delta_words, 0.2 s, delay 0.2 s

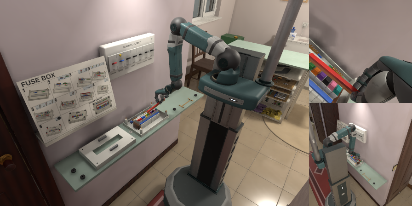R 54 806 1215, -6 100 8, -75 -9 65, 5, tips 15 35 124, 21 55 125, 4 55 125. Base. Camera 936, 1 56 83, 100 -3 0

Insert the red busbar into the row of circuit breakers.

R left 12 down 5 away 12 tipnear 1 close 5t501508497i500495498m500497498 B500500500
